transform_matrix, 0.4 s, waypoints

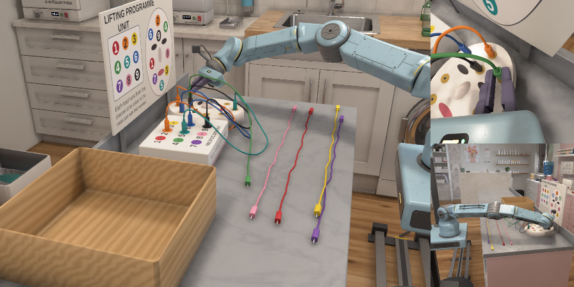R 817 -150 78, 57 67 -49, 76 -64 1, 11. Base. Camera 342 1142 554, 26 -86 -44, -96 -29 0
matrix: 0.309 0.765 0.566 0.817 0.375 -0.644 0.666 -0.150 0.874 0.006 -0.486 0.078; gripper: 0.011
base: 0.000 0.000 0.000

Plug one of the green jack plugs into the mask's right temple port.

matrix: 0.309 0.765 0.565 0.817 0.376 -0.644 0.666 -0.150 0.874 0.007 -0.487 0.070; gripper: 0.000
